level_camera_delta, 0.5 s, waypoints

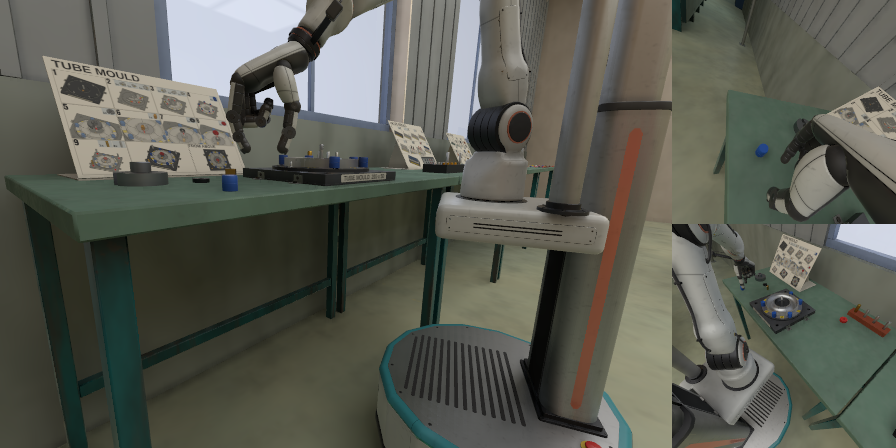R -138 -18 622, 2 100 -4, -98 1 -20, 28, tips 22 32 177, 22 101 178, 9 62 104, -14 57 94, -31 57 83. Base. Camera 888, 1 21 98, 100 -3 0

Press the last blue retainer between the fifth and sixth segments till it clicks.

R466526454504503503499t500500500i500499500m499499501r500500500l501499501 B500500500
